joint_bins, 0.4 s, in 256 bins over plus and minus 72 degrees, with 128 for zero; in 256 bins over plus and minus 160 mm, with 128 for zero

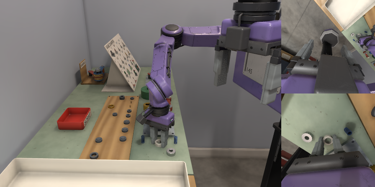R joints 94 18 69 93 -63 -83 -129, 469 -14 6, 0 0 -100, 73 -68 0, 31. L joints 152 67 61 117 73 134 -159, 374 282 333, 0 0 -100, 38 -92 0, 94. Torso joints 773. Base. Camera 616 648 500, -11 -91 -41, -99 14 -3

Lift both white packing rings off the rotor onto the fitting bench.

128 128 128 128 128 128 128 122 128 128 128 128 128 128 128 255 128 128 128 128
